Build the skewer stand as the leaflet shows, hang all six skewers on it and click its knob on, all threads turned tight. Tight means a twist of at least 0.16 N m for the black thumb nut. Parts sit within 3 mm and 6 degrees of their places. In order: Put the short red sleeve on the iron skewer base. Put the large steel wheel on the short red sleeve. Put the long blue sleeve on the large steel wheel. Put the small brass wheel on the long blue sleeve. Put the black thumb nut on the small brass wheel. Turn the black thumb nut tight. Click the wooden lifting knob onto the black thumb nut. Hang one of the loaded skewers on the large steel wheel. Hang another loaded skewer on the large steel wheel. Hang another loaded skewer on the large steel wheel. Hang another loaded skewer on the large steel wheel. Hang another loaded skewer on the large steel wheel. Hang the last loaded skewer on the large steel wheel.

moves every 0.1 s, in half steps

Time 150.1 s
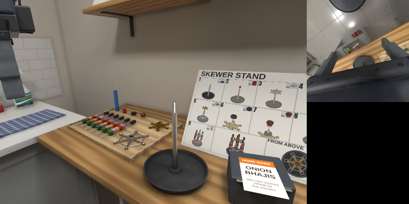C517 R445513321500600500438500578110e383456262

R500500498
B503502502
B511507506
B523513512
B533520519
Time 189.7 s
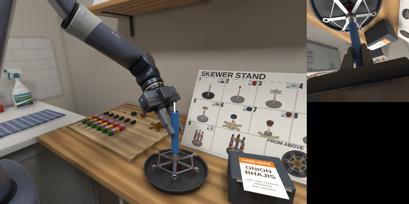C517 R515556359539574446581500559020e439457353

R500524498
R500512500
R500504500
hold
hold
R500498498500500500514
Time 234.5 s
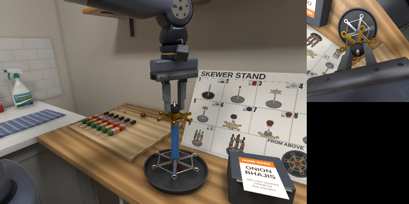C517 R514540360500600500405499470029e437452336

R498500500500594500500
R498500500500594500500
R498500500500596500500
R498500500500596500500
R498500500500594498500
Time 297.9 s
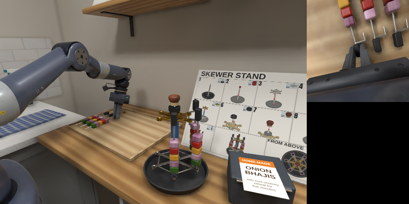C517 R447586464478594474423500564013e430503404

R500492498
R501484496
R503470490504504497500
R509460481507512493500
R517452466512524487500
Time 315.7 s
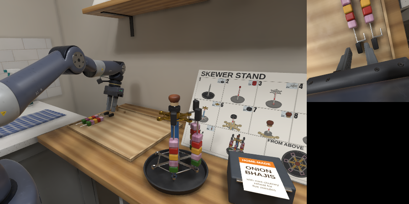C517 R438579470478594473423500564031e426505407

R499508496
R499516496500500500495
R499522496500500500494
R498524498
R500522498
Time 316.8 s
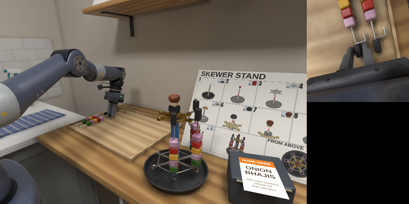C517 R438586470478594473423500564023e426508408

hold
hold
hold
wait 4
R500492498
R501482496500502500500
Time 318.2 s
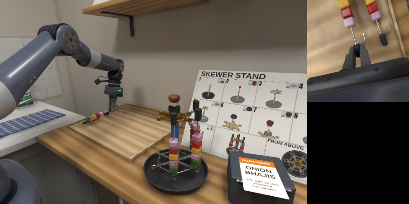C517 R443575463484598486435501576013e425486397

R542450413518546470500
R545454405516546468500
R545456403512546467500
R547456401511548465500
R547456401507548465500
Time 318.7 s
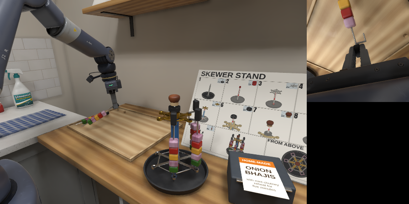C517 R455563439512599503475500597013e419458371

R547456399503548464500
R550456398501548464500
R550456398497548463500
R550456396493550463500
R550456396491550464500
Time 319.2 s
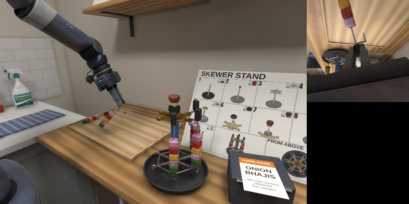C517 R467552415541591493516500599013e413448355

R550456394487550464500
R551456392482550465500
R551456392480550467500
R549458391478550469500
R547458391474550470500
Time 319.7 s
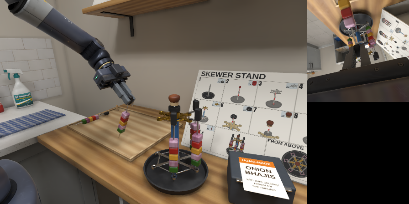C517 R482539383557569455562500578013e414447351

R547460391471550472500
R546464393469550474500
R545474405468546480500
R541482421472542484500
R532490444477532489500
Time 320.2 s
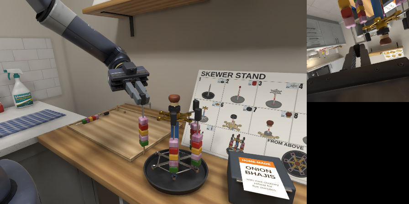C517 R495532356541542419589500545013e427452355

R521498466485520494500
R510500485492510497500
R503500494
hold
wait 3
R498500500
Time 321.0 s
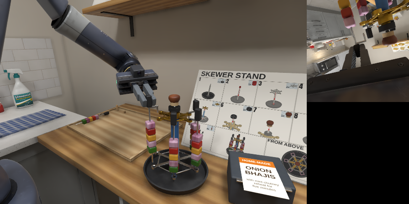C517 R498532352534535413593500536013e432455357

hold
R498500500
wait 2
R502500498
R504502499
R504508499498498500500
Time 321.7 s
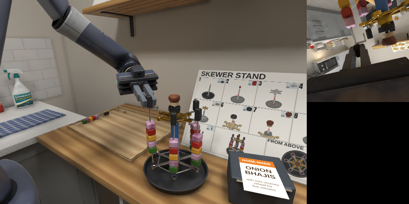C517 R498532352534535413593500536013e432456358

R504512501
R504516501500500502500
R502518498
R500520498500498500500
R500520498
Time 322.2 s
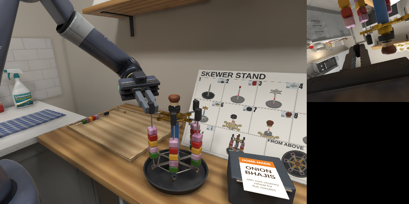C517 R499537353535534413593501537013e435458360

R500516498
R498512498
hold
hold
R500498498
hold
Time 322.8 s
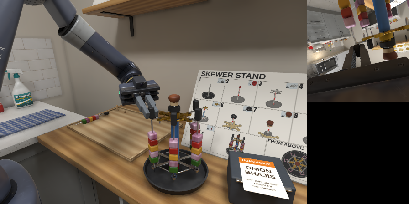C517 R499540353535534413593501538013e436459361

hold
hold
R498500498500500500510
R498500498500500500507
hold
hold
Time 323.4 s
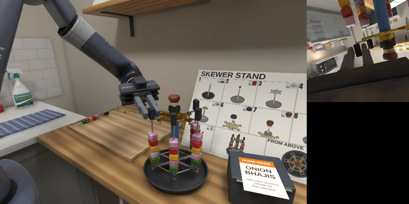C517 R499540352535534413593501538020e436459361

R500494498500500500510
R500484498
R497474504502498500509
R492466513504492501500
R486468530509484505500
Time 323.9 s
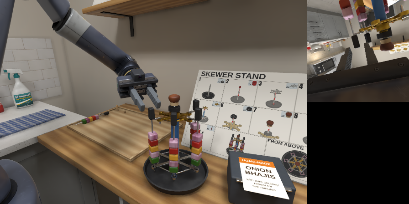C517 R498535354538536414591500540032e432456359

R477482551515476508500
R468502572521468513500
R462520590524460517500
R457530599524456519500
R455536599523456521500
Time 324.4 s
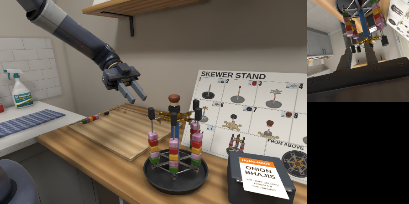C517 R488537378557558442571501571032e420450356

R453538601523456523500
R453538601521454525500
R453538601516454528500
R449540600514454530500
R449540598514456530500
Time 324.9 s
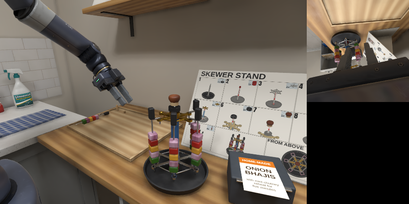C517 R474548406557579477535502594032e413449356

R447540600512456532500
R447538598508456531500
R447538598506454533500
R445538596502454533500
R445538596500456532500
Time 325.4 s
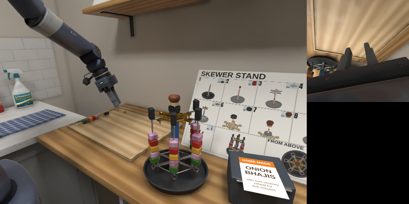C517 R458558433535594501493502600032e414453365

R445538594498456532500
R446538592496454532500
R446538590492456531500
R446538588488456531500
R446540588486456530500
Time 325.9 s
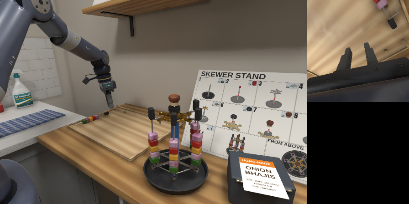C517 R443568458506600501453502588032e417466383

R446540588486456528500
R449538582484458526500
R455534567485462522500
R465528548488470517500
R478520529491480511500
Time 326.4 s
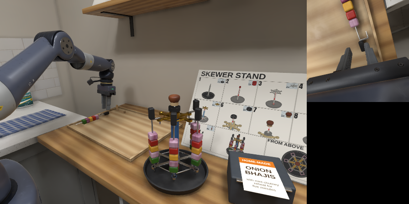C517 R431578476488598486425501566032e418494404

R488510513495488507500
R498504502
hold
hold
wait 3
R501496496
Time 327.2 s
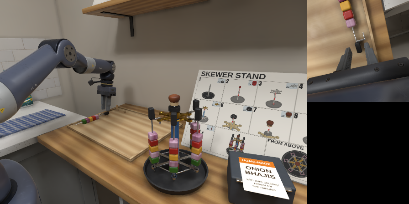C517 R430579477487598484423500564032e419500407

hold
hold
hold
R501504496500500500497
R501510496
R501516496500500500494
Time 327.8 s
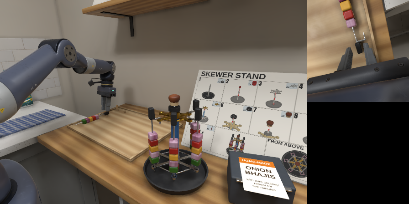C517 R430580477487598484423500564029e419500407

R500520498500500500493
R500522498
R500520498
R500516498
R500510498
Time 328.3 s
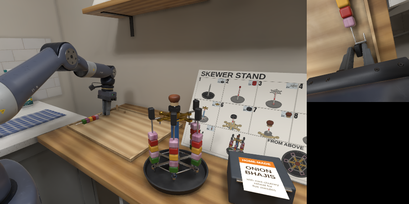C517 R430586477487598484423500564022e419503408

hold
hold
R501498496500500500484
hold
hold
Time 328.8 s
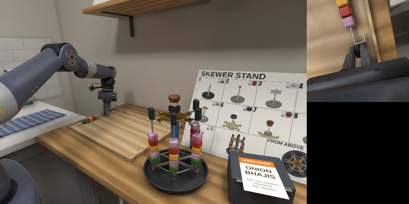C517 R430587477487598483423500564013e419503408

hold
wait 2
R503490496502504500500
R505482493502510500500
R517474480500524500500
R529470465500540500500
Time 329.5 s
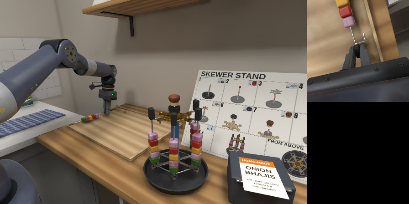C517 R432584476485598485429500571013e420499406

R541476451500554500500
R550486442500564500500
R557494437500568500500
R557500437500568500500
R554508441500566500500
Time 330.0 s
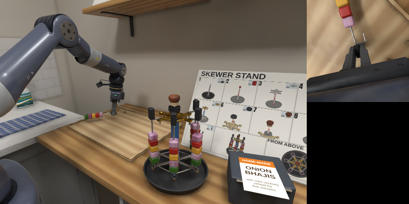C517 R445581461480598496482500598013e428482394

R549514446500562500500
R538518457500548500500
R524520469500532500500
R510516483500516500500
R503508494500506500510
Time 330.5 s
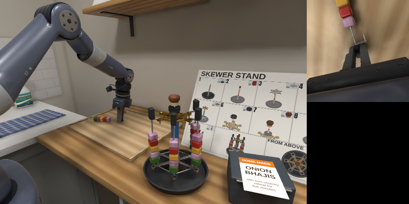C517 R454586452480598504520500598013e433478388

R500502498
hold
hold
R500498498500500502500
R498498498503500508500
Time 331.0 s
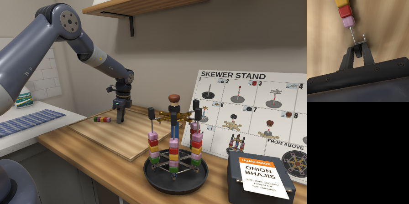C517 R455586452480598504521500598023e434479388

R498498498504500519500
R498498498506500531500
R498498498509500541500
R498498498510500546500
R498498498510500546500
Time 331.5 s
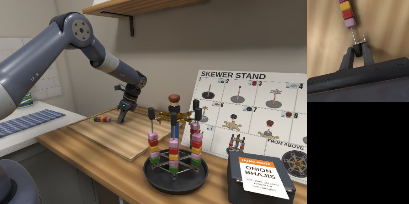C517 R454586452451587510521500598023e443486388

R498498498510500546500
R498498500510500546500
R498496500510500546500
R496496497510500544500
R498496498507500535500
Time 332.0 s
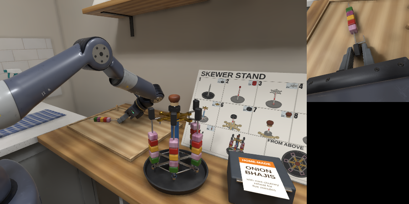C517 R454585452420557517521500598023e455503389

R500496498505500525484
R498498498502500512500
R499500496501500504500
hold
R500498498
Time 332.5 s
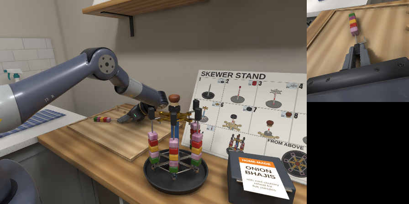C517 R454585452414547518521500598013e458508389

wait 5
R498498500
hold
hold
hold
R498492498
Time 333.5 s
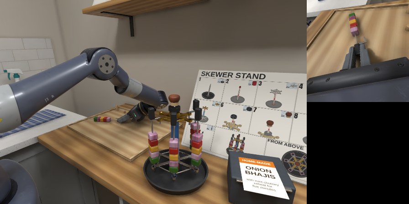C517 R454585452414547518521500598013e458508389

R501484496500502500500
R505468493499508494500
R512454485496518487500
R522444471491530477500
R532442456486542470500
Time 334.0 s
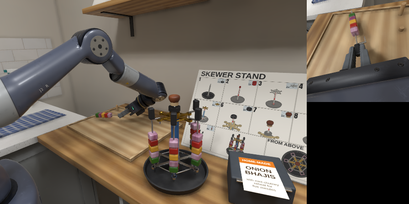C517 R456577450419553525531501595013e455492383

R538442440482550465500
R544444429477554463500
R546446423470556466500
R549448420468556470500
R549448420465556473500
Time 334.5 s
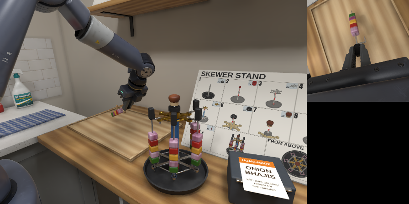C517 R469561430464584541577502564013e439460361

R547448419463554477500
R545448417458556480500
R545448415458556484500
R546448413457556488500
R548448409454558494500
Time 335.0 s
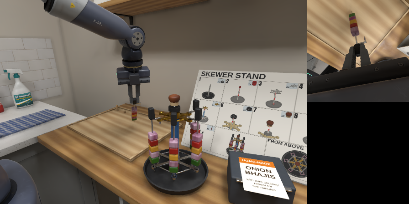C517 R482547408496599516599501516013e427450349

R546450407452558500500
R544452407453558504500
R542454407455558508500
R540458408456558512500
R537468416460554515500
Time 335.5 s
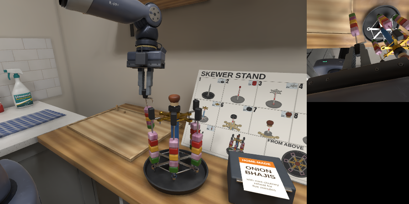C517 R494534383489597477592501462013e434453349

R533480430465546518500
R525492449474534515500
R514500468485522510500
R504500482491510505500
hold
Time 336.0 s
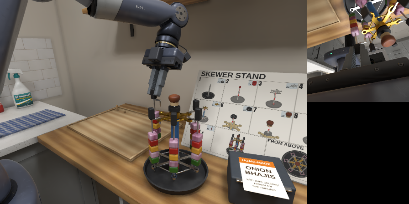C517 R500532371471589464578500438013e445460351

R500498500500500500500
hold
R498500498
R498502498
R501504496500498502500
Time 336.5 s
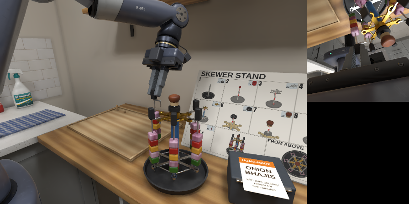C517 R500532371471588464578500438013e445460351

R503508496502498502500
R503512496502498502500
R501516496
R498518498500498500500
R498520498500498500500
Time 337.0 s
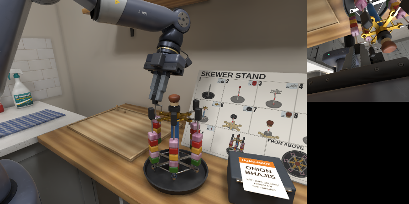C517 R501535370470588464579502439013e447461351

R498520498
R498516498500498500500
R498510498
R498504500
hold
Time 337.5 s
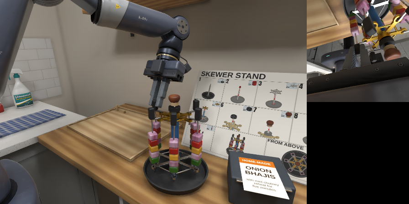C517 R501540370471588463580502440013e447461352

hold
hold
R498500498500500500510
R498500498500500500507
hold
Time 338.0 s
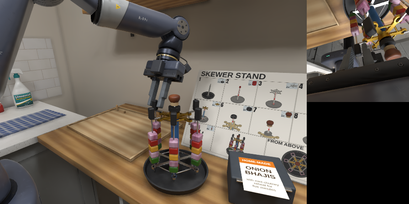C517 R501540370471588463580502440020e447462352

hold
R498494498500500500510
R498486498
R496474497500500500510
R491462495
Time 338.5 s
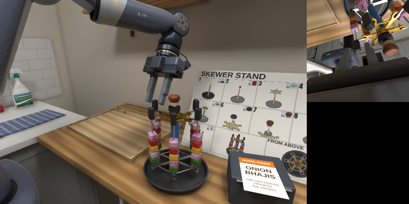C517 R500536370470588463580502440034e447461351

R479452489500500500503
R464448483
R449450477
R435454469
R432458467
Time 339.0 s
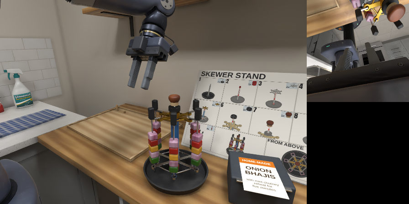C517 R488523364471588463580501440037e435452345

R435464469
R451474477500500500503
R466484485
R481492491
R493496495
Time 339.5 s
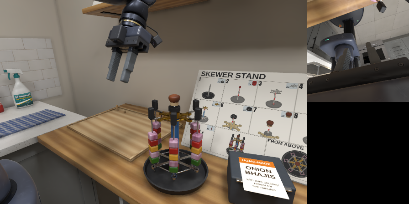C517 R478518360471588463580501440040e424447339

hold
hold
hold
hold
hold
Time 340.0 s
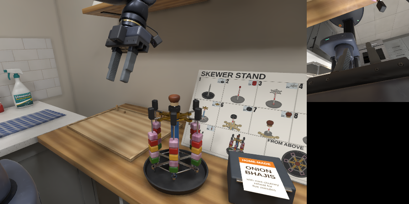C517 R478518360471588463580501440040e423447339

hold
hold
hold
hold
hold
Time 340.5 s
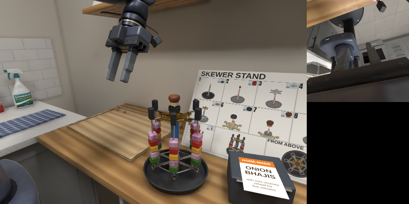C517 R478518360471588463580501440040e423447339

done
